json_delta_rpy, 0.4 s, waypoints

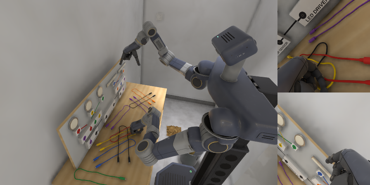R 535 -212 462, 0 0 -100, 99 17 0, 72, tips 15 -12 123, 15 105 124, 6 44 74, -10 40 66, -21 39 60. L 448 -46 2, -1 14 -99, -100 -6 0, 0, tips 18 -39 107, 20 -52 109, 7 -43 71, -10 -40 64, -21 -39 57. Base. Camera 302 626 878, 16 -79 -59, -98 -21 2

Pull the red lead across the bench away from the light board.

{"right": {"position": {"x": -0.5, "y": 0.2, "z": 0.3}, "thumb": {"thumb_x": -0.2, "thumb_y": 0.3, "thumb_z": 0.1}, "index": {"index_x": 0.2, "index_y": 0.1, "index_z": 0.4}, "middle": {"middle_x": 0.0, "middle_y": 0.0, "middle_z": -0.1}, "ring": {"ring_x": 0.0, "ring_y": 0.4, "ring_z": 0.1}, "little": {"little_x": 0.6, "little_y": 0.1, "little_z": 0.3}}, "left": {"position": {"x": -4.7, "y": -1.8, "z": 6.0}, "thumb": {"thumb_x": 0.4, "thumb_y": -5.0, "thumb_z": -3.0}, "index": {"index_x": 0.7, "index_y": 5.0, "index_z": -3.0}, "middle": {"middle_x": 0.0, "middle_y": -0.1, "middle_z": -5.0}, "ring": {"ring_x": 0.0, "ring_y": 0.0, "ring_z": -4.0}, "little": {"little_x": 0.0, "little_y": -0.8, "little_z": -3.7}}, "base": {"forward": 0.2, "left": -0.1, "turn_left": 0.0}}
